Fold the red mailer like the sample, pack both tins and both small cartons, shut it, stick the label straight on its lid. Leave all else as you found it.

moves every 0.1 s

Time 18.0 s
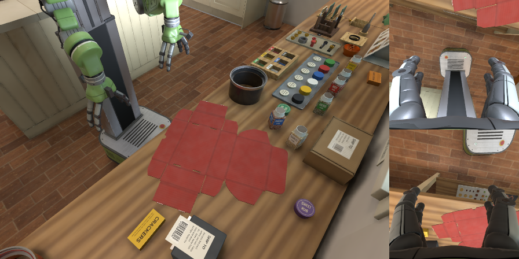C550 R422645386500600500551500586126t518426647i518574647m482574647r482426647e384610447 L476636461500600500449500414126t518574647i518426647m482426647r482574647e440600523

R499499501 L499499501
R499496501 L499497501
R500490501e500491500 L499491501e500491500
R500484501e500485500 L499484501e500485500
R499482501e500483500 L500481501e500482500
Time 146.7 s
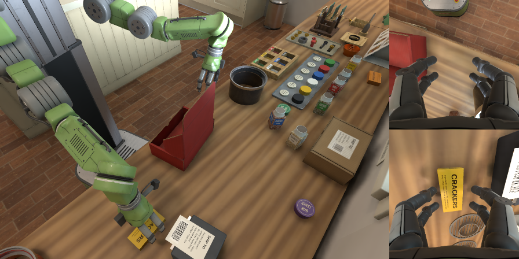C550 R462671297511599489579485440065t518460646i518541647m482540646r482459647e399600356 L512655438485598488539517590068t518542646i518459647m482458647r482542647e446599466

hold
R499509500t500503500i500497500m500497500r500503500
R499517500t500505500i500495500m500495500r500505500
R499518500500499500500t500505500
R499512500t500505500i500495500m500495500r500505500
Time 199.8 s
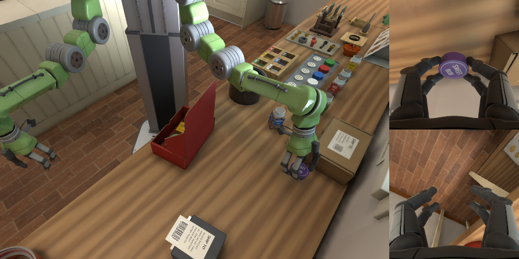C550 R360668348500600500599500489065t518460646i518540646m482540646r482459647e383610422 L585661341519594471584500555046t519530646i518468646m482470646r482528646e526612417

L496495534
L498497514
hold
hold
hold
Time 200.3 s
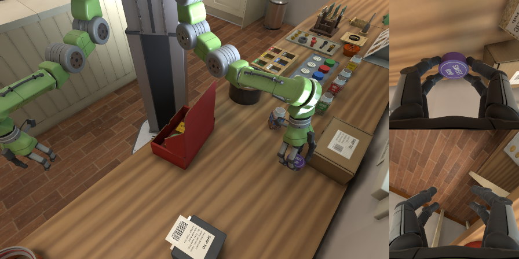C550 R360668348500600500599500489065t518460646i518540646m482540646r482459647e383610422 L584660346519594471584500555046t519530646i518468646m482471646r482528646e523614423

hold
R499497502 L500497502
R499492501e500493499 L499492502e500493499
R500485501e500485499 L499484501e500485499
R500478501e500478499 L499476501e500478499
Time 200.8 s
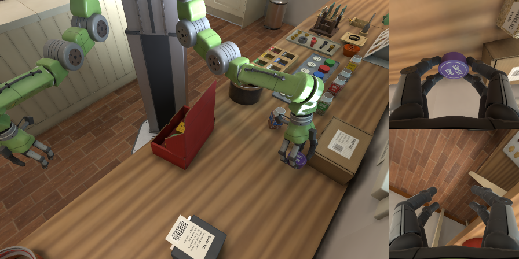C550 R360664348500600500599500489065t518460646i518540646m482540646r482459647e383607422 L584656346519594471584500555046t519530646i518468646m482471646r482528646e523611423

R500473501e500475499 L500472501e501475498
R499470501e499473498 L500469501e501474498
R499472501e499474498 L499472501e501475498
R499475501e500476499 L499474501e500475499
R500477501e500477499 L499477501e500476499
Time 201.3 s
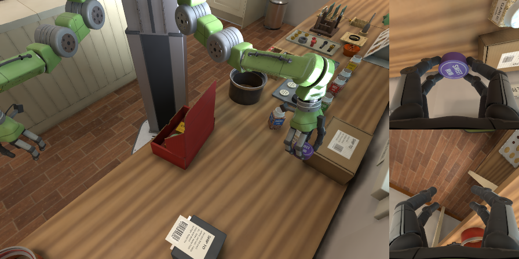C550 R360650348500600500599500489065t518460646i518540646m482540646r482459647e383594422 L584642346519594471584500555046t519530646i518468646m482471646r482528646e524598423

R500477501e500477499 L500477501e500476499
R500477501e500476499 L499476501e500477499
R499479501e500477499 L499478501e500478499
R499485501e500481499 L499484501e500481499
R500493502 L500492502e500489499
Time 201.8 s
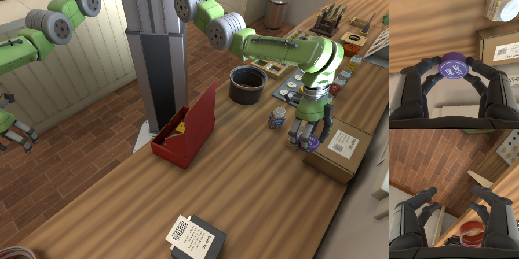C550 R360640348500600500599500489065t518460646i518540646m482540646r482459647e383583422 L584632346518594471584500555046t519530646i518468646m482471646r482528646e523587423

hold
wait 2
R499499501
hold
B500499504
L499499501 B500496513
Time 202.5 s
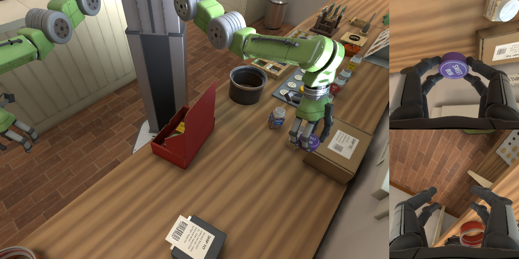C550 R360640348500600500599500490065t518460646i518540646m482540646r482459647e383582422 L585632347519594471584500555046t519530646i518468646m482471646r482528646e524586423

B499493525
B498489536
B498487546
B498484554
B498482562
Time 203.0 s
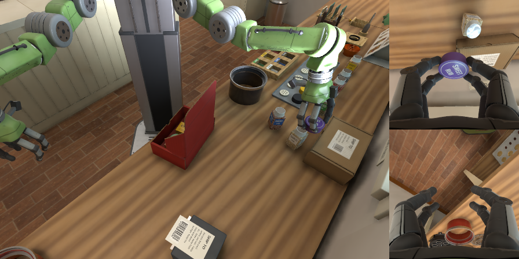C550 R374640339500600500600500503065t518460646i518540646m482540646r482459647e386582415 L596632368522594474575500566046t519530646i518468646m482471646r482528646e525586435

B498480569
B498478575
B498477579
B498476582
B498476584
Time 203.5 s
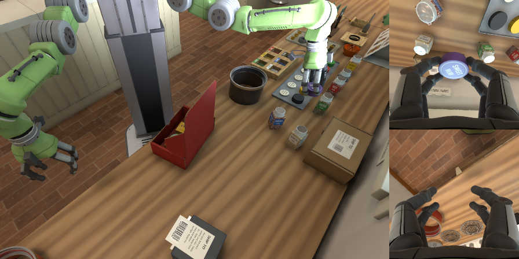C550 R403640325500600500595500530065t518460646i518540646m482540646r482459647e395582402 L610632413528594481555500584046t519530646i518468646m482471646r482528646e523586459

B498476584
B498476582
B498477579
B498478574
B499480569
